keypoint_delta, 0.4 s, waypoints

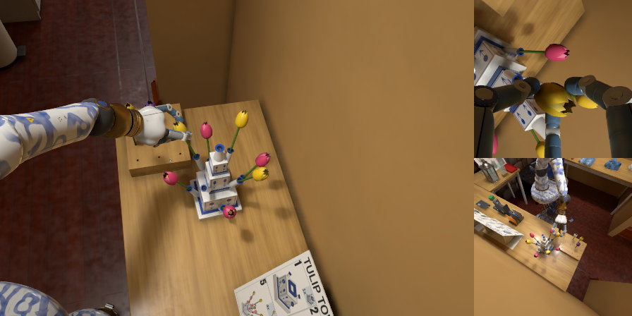R -80 757 524, 59 70 40, 63 -71 31, 33, tips 0 -25 146, 21 11 147, -21 12 147. Base. Camera 1794, 8 86 51, 100 -9 0

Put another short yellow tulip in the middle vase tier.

R489487492494507498506493503t500494500i505504500m495503500 B500500500
